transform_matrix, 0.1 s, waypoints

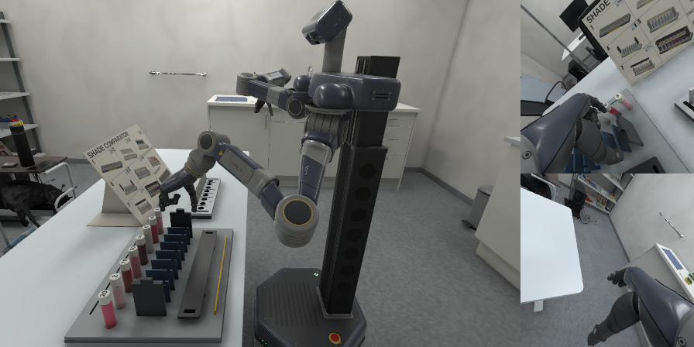R 222 -671 265, 0 0 -100, 77 -64 0, 96, tips 15 -12 123, 21 106 124, 4 106 125, -13 107 122, -28 104 102. L 501 236 134, 0 0 -100, -100 0 0, 52, tips 15 -1 125, 15 -93 125, 6 -43 75, -10 -40 67, -21 -40 59. Base. Camera 288 955 550, -3 -92 -38, -100 2 4
right matrix: 0.644 0.765 0.002 0.222 0.765 -0.644 0.000 -0.671 0.002 0.001 -1.000 0.265; gripper: 0.096; thumb: 0.015 -0.012 0.123; index: 0.021 0.106 0.124; middle: 0.004 0.106 0.125; ring: -0.013 0.107 0.122; little: -0.028 0.104 0.102
left matrix: 0.003 -1.000 0.004 0.501 -1.000 -0.003 -0.002 0.236 0.002 -0.004 -1.000 0.134; gripper: 0.052; thumb: 0.015 -0.001 0.125; index: 0.015 -0.093 0.125; middle: 0.006 -0.043 0.075; ring: -0.010 -0.040 0.067; little: -0.021 -0.040 0.059
base: 0.000 0.000 0.000

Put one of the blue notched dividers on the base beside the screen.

right matrix: 0.644 0.765 0.002 0.222 0.765 -0.644 0.000 -0.671 0.001 0.002 -1.000 0.265
left matrix: 0.004 -1.000 0.004 0.502 -1.000 -0.004 0.000 0.248 0.000 -0.004 -1.000 0.129; thumb: 0.015 -0.002 0.125; index: 0.015 -0.092 0.126; middle: 0.006 -0.043 0.074
base: 0.001 -0.001 0.000
